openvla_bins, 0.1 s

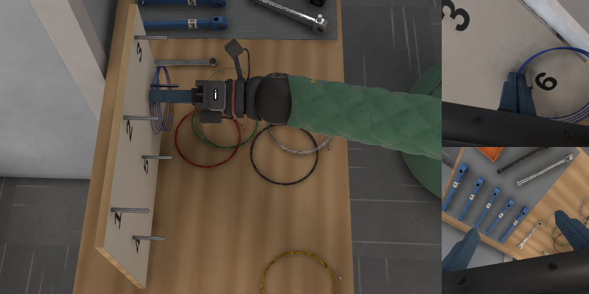R 26 -434 982, 5 41 91, 72 62 -32, 110. L -110 -88 956, -100 -3 7, 7 -1 100, 1. Camera 996, -5 -41 -91

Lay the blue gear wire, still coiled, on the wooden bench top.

128 128 128 128 128 128 255 132 128 126 128 128 128 0
